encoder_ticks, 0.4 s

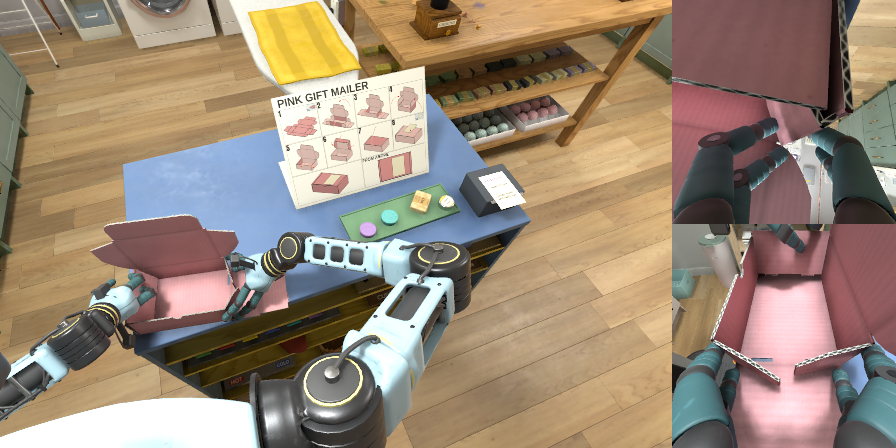R joints 59 56 -94 102 118 -33 19, 423 -86 828, 6 76 -65, 100 -7 0, 112, tips 18 -68 130, 19 82 121, -19 63 132, -19 -60 134. L joints 22 44 -60 125 -4 -69 -13, 476 119 867, 77 -10 -64, 0 99 -16, 14, tips 18 18 132, 19 -13 125, -19 -3 128, -19 44 132. Torso joints 710. Base. Camera 26 -212 1627, 53 -17 -83, -27 -96 2
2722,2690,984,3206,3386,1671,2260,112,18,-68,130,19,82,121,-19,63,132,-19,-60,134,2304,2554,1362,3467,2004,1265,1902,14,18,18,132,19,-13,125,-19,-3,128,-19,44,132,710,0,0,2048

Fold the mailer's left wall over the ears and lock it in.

2718,2686,982,3199,3385,1673,2258,112,18,-64,132,19,79,123,-19,64,132,-19,-65,132,2281,2566,1361,3462,1963,1315,1934,1,18,16,131,19,-8,124,-19,-3,129,-19,44,131,709,0,0,2048
